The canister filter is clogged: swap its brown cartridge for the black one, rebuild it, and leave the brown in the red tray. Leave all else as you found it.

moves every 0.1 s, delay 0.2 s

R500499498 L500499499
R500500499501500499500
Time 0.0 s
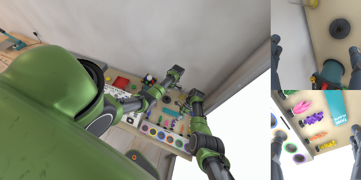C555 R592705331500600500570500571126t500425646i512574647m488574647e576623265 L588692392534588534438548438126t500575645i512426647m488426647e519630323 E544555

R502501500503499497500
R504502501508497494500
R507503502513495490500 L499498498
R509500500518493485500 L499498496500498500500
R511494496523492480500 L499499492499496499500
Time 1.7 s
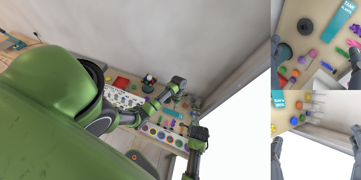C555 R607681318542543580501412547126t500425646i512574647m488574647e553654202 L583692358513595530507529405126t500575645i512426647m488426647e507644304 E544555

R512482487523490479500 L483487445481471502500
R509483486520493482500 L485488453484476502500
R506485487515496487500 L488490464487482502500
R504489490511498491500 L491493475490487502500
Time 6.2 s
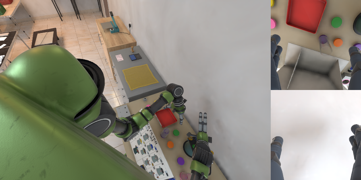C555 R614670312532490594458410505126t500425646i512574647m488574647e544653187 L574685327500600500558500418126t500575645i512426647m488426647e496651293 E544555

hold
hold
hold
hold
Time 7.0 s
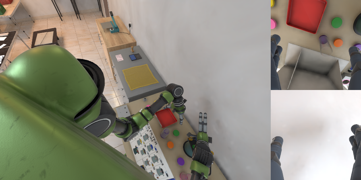C555 R614670311531488594455411504126t500425646i512574647m488574647e543653185 L574685327500600500558500418126t500575645i512426647m488426647e495651293 E544555

R506494473511502475500 L499498498
R507494466510499470500 L502498496500501500500
R507493458508496466500 L507497492500502500500
R509494454504493466500 L514496485500505500500
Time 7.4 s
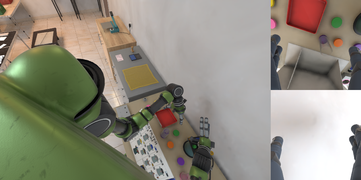C555 R616668304529474592437422498126t500425646i512574647m488574647e541652183 L574685327500600500558500418126t500575645i512426647m488426647e495651293 E544555

R509496453500492468500 L521496478500507500500
R510500453496490470500 L528496470500509500500
R510506452491489470500 L536496462500512500500
R510516449487489470500 L542495455500514500500
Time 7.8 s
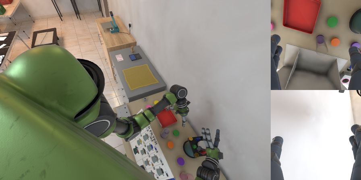C555 R619666290511463592414450490126t500425646i512574647m488574647e535651184 L579684322500600500553500415126t500575645i512426647m488426647e498650293 E544555

R511531448484488471500 L546496451500515500500
R511546448482488474500 L547497450500516500500
R510556450482487477500 L548498450499516499500
R510561452482486480500 L547500450499516499500
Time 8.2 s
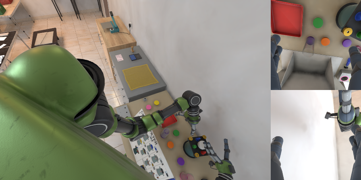C555 R622672275489477597404477484126t500425646i512574647m488574647e532652193 L592683308499600500540501408126t500575645i512426647m488426647e506648292 E544555

R510562453481485482500 L547503450499515499500
R510557453481484484500 L545509451500515500500
R509549454482484486500 L542517455500514499500
R508538460485485489500 L534520462500512499500
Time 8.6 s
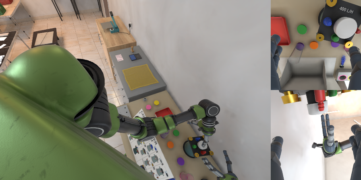C555 R624692260472501596404494473126t500425646i512574647m488574647e542654200 L606684293499600500524500403126t500575645i512426647m488426647e518643290 E544555

R506526469489488492500 L525518472500509499500
R503516480492492495500 L515512482
hold
hold
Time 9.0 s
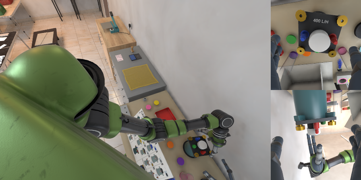C555 R626705247459520589409500458126t500425646i512574647m488574647e557654200 L618690281499600501511501401126t500575645i512426647m488426647e530635286 E544555

hold
R499499500500500499500
hold
hold
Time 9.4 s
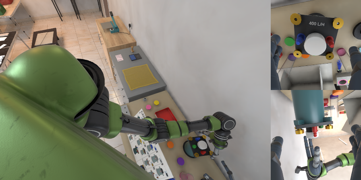C555 R627706246458522588410499457126t500425646i512574647m488574647e558654200 L619691279500600500510500400126t500575645i512426647m488426647e531635286 E544555

E499500
E486502
E459506
E424511
E391516
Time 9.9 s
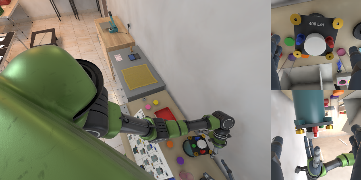C555 R626706249456522587411500455126t500425646i512574647m488574647e559654201 L617691282500600500512500401126t500575645i512426647m488426647e529635286 E542555

E368519
E357520
L499499499 E360520
E377518
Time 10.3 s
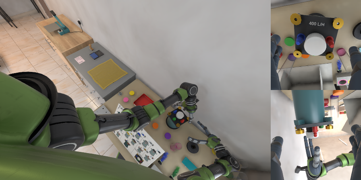C559 R608705299423522560438500421126t500425646i512574647m488574647e566653228 L585689326500600500553500415126t500575645i512426647m488426647e504634293 E517558

E407513
hold
hold
hold
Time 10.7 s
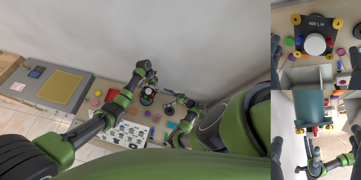C563 R563703341404522516483500401126t500425646i512574647m488574647e561652259 L531688354500600500587500451126t500575645i512426647m488426647e475632286 E489562

hold
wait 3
L497505495
L495512492
L495525492
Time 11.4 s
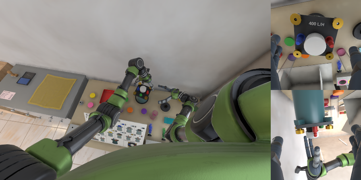C563 R557703345403522511489500401126t500425646i512574647m488574647e559652262 L524688355500600500590500456126t500575645i512426647m488426647e472632284 E486563

L496535494
L498540496
L499539497
L499530498
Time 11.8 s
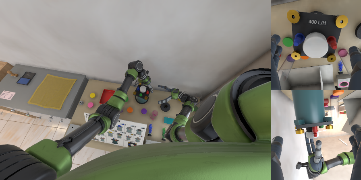C563 R557703345403522511489500401126t500425646i512574647m488574647e559652262 L523696354500600500590500456126t500575645i512426647m488426647e472634283 E486563

L499521498
L499511499500501499500
hold
hold
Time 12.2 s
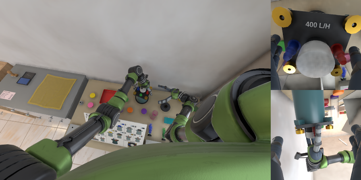C563 R557703345403522511489500401126t500425646i512574647m488574647e559652262 L523706353500600500590500456126t500575645i512426647m488426647e472633284 E486563

hold
hold
Lt500492500i500509500m500509500
Lt500488500i500512500m500512500
Lt500489500i500511500m500511500
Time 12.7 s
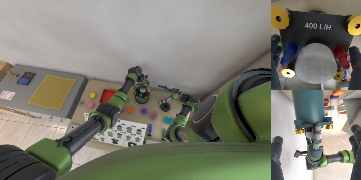C563 R557703345403522511489500401126t500425646i512574647m488574647e559652262 L523707353500600500589499455126t500575645i512426647m488426647e472632284 E486563

Lt500497500i500499500m500499500
Lt500486504i500511503m500511503
Lt500468505i500525505m500525505
Lt500456502i500536503m500536503
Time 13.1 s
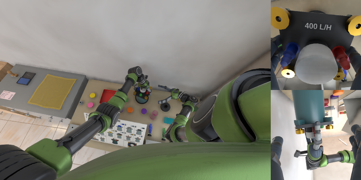C563 R557703345403522511489500401126t500425646i512574647m488574647e559652262 L523707353500600500589499455118t500568645i512433646m488433646e472632284 E486563

hold
L499497499t500456500i500537502m500537502
L499494499
L499487499
L499477498500499500500
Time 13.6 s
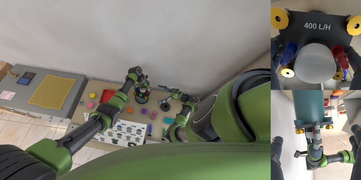C563 R557703345403522511489500401126t500425646i512574647m488574647e559652262 L523707353500600500589500455114t500565646i512434647m488434647e472632284 E486563

L497469496500498500500
L495464491501495500500
L490463484501492500500
L485471477501487500500
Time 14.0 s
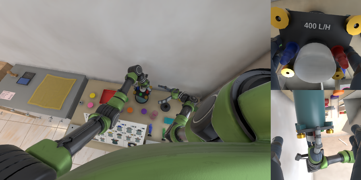C563 R557703344403522511489500401126t500425646i512574647m488574647e559652261 L522700352500600499590500457114t500565646i512434647m488434647e471635281 E486563

L482479473500485500500
L481488472500484500500
L484491476500487499500
L488493482500490500500
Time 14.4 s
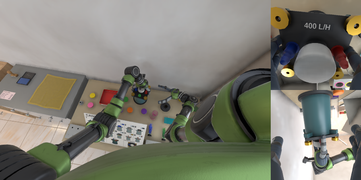C563 R557703344403522511489500401126t500425646i512574647m488574647e559652261 L518695346500600500595500468114t500565646i512434647m488434647e467640274 E486563

L492494488500494500500
L496495494
hold
hold
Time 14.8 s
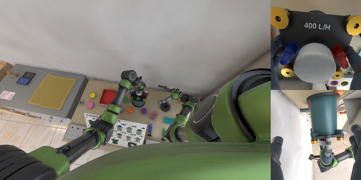C563 R557703344403522511489500401126t500425646i512574647m488574647e560652262 L514694341500600500598500479114t500565646i512434647m488434647e463644266 E486563

L499495498
L499495498
hold
L500497498
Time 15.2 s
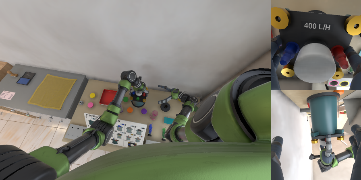C563 R557703344403522511489500401126t500425646i512574647m488574647e559652261 L514694341500600500598500479114t500565646i512434647m488434647e463645265 E486563

L500500498
L500502498
L500502498
L500502498
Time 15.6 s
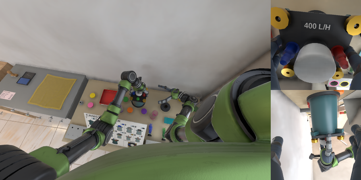C563 R557703344403522511489500401126t500425646i512574647m488574647e559652261 L514695341500600500598500479114t500565646i512434647m488434647e463645265 E486563

L500502498
L500503498
L499503498
L499503499
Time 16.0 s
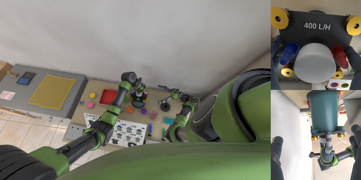C563 R557703344403522511489500401126t500425646i512574647m488574647e559652261 L514698340500600500598500479114t500565646i512434647m488434647e463645265 E486563

L499502499
L499502499
L500502499
L500503498
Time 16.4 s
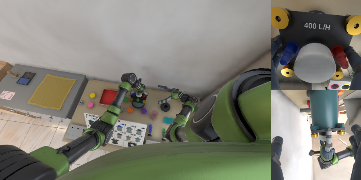C563 R557703344403522511489500401126t500425646i512574647m488574647e559652261 L514700340500600500598500479114t500565646i512434647m488434647e463645265 E486563

L500503498
L499502498
L499502499
L499502499
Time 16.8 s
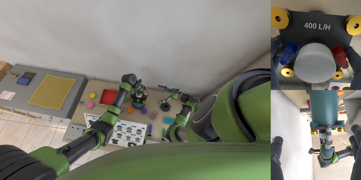C563 R557703344403522511489500401126t500425646i512574647m488574647e559652261 L514703340500600500598500479114t500565646i512434647m488434647e463645264 E486563

L499502499
L500502499
L500502498
L500501498
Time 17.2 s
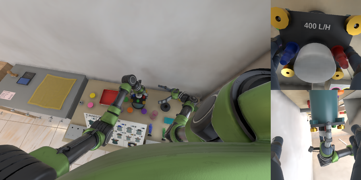C563 R557703344403522511489500401126t500425646i512574647m488574647e559652261 L514705340500600500598500479114t500565646i512434647m488434647e463645265 E486563

L499499499
L499499498
hold
hold
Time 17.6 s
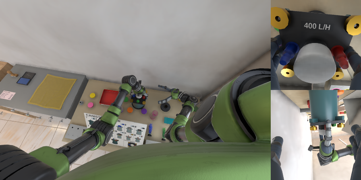C563 R557703344403522511489500401126t500425646i512574647m488574647e560652262 L515707341500600500598500479114t500564646i512434647m488434647e463645265 E486563

R495504498 L499503498t500470502i500527503m500527503
R490509495 Lt500491502i500508502m500508502
R479519491 L499502498t500501500i500499500m500499500
R470528487 L499499498t500502500i500498500m500498500
R463531485 L499490499t500503500i500497500m500497500
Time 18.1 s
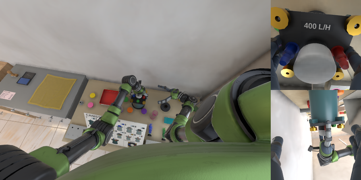C563 R556704344403522511489500401126t500425646i512574647m488574647e559652262 L514707341500600500598500479115t500565646i512433647m488434647e463645265 E486563

R461530484 L498479500500499500500t500504501i500497501m500497501
R467523485 L496464503500497500500t500507500i500496500m500496500
R476516488 L493455507500493500500
L488456515500488500500
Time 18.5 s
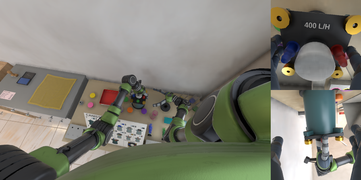C563 R545715340403522511489500401126t500425646i512574647m488574647e556652258 L514703341500600500598500480125t500570646i512428647m488428647e463645265 E486563

R493504496 L484464521500483500500i500499500m500499500
L481477525500480500500
L481487526500479500500
L482495523500481500500
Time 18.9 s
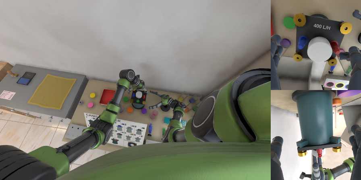C563 R540718338403522511489500401126t500425646i512574647m488574647e556652258 L512692345500600500599500490126t500575646i512426647m488427647e462644267 E486563

L485498519500485500500
L489499513500489500500
L493499509501493500500
hold
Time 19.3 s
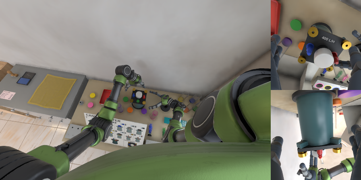C563 R540718338403522511489500401126t500425646i512574647m488574647e556652257 L506689354500600499599500513126t500575646i512426647m488426647e461643270 E486563

hold
L499499500500499500500
L499499499
hold
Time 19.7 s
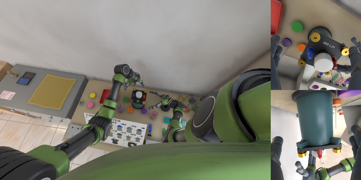C563 R540718338403522511489500401126t500425646i512574647m488574647e556652257 L505689356500600500599500517126t500575646i512426647m488426647e461643271 E486563

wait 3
L499499498
hold
hold
L499499499
hold
hold
R494503499 Lt500492500i500508500m500508500
R487506500 L499498499t500488500i500512500m500512500
R479505500 Lt500489500i500511500m500511500
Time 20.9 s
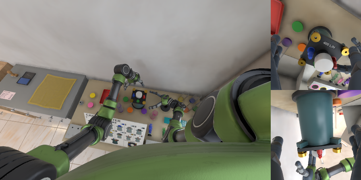C563 R540718338403522511489500401126t500425646i512574647m488574647e556652257 L505689356500600500598500518126t500575646i512426647m488426647e461643271 E486563

R475502500 L499499499t500490499i500510499m500510499
R477501500 Lt500489500i500511500m500511500
R478501500 Lt500489500i500511500m500511500
R473504501 Lt500488500i500512500m500512500
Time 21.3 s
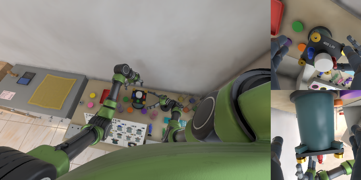C563 R534720339403523511489500401126t500425646i512574647m488574647e555652256 L505688356500600500598500518102t500560646i512441647m488442647e461643271 E486563

R465507502 Lt500489500i500511500m500511500
R460509502 Lt500489500i500511500m500511500
R461509502 Lt500489500i500512500m500512500
R469507502 Lt500488500i500512500m500512500
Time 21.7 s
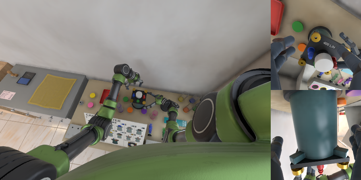C563 R525721340403523511489500401126t500425646i512574647m488574647e555652255 L505689356500600500598500518074t500546646i512455647m488455647e461643271 E486563

R478504501 Lt500488500i500512500m500512500
R487502500 Lt500496499i500503499m500503499
Lt500483495i500513497m500513497
R498500499 Lt500497499i500502499m500503499
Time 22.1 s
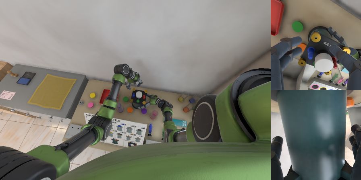C563 R516723341403522511489500401126t500425646i512574647m488574647e556652255 L505689356500600500598500518050t500534646i512467647m488467647e461643271 E486563

Lt500485496i500512498m500512498
Lt500503502i500498501m500498501
Lt500504502i500498501
Rt500508500i500492500m500492500
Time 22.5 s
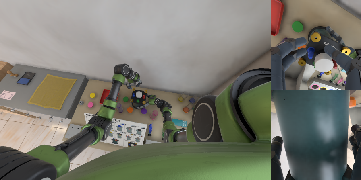C563 R515724341403523511489500401126t500425646i512574647m488574647e556652255 L505689356500600500598500518032t500524643i512475645m488475645e461643271 E486563

Rt500512500i500488500m500488500 Li500498501m500498501
Rt500511500i500489500m500489500
Rt500510499i500490499m500490499
Rt500511500i500489500m500489500
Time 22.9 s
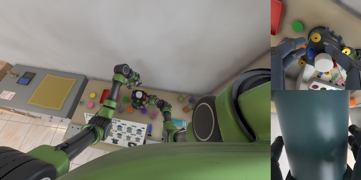C563 R515724341403523511489500401117t500432646i512566647m488566647e556652255 L505689356500600500598500518037t500527645i512473646m488473646e461643271 E486563

Rt500502500i500501500m500501500
R500500499t500515502i500489502m500490502 L500502498
R500501499t500532501i500476502m500476502 L501506498
R500502499t500544496i500464499m500464499 L501513498
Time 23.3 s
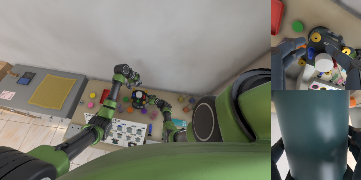C563 R515724341403523511489500401104t500439645i512561646m488560647e556652255 L505689356500600500598500518038t500528645i512473647m488473647e461643271 E486563

R500502498m500465499 L501522499
R500503498t500544494i500462498m500463498 L500528499
R501505498t500543495m500462498 L500529499
R501508497 L499525499
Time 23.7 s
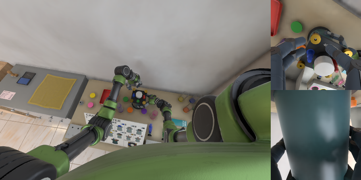C563 R515724341403522511489500401100t500443646i512560647m488559647e556652256 L505693356500600500598500518038t500528645i512473647m488473647e461643271 E486563

R502510497 L499518499
R502511497t500543495i500463499m500463499 L500512499
L500506500
hold
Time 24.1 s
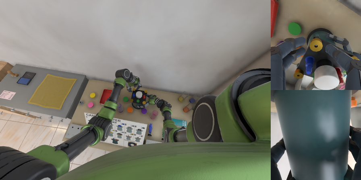C563 R515724342403521510489500401100t500443645i512560647m488559647e556652258 L505701356500600500598500518038t500528645i512473647m488473647e461643271 E486563

hold
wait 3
L502500502
hold
hold
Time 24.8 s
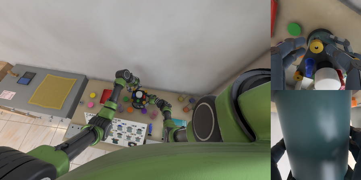C563 R515724342403521510489500401099t500443645i512560647m488560647e556652259 L505702356500600500598500518038t500528645i512473647m488473647e461643271 E486563

hold
hold
L487499508
L474499513500500501500
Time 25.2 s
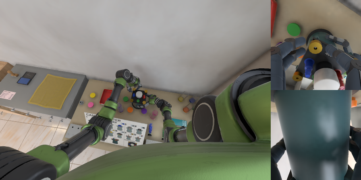C563 R515724342403521510489500401099t500443645i512560647m488560647e556652259 L505702357500600500598500518038t500528645i512473647m488473647e461643272 E486563

L466499512
L468500503
L476501490
L486501478500500500500t500495499
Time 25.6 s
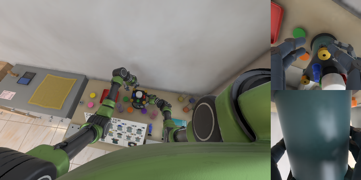C563 R515724342403521510489500401099t500444645i512560647m488560647e556652259 L497702360500600500598500518042t500532646i512473647m488473647e459642273 E486563

L501500471t500495499
L515501469
L525501479
L529501492t500505501
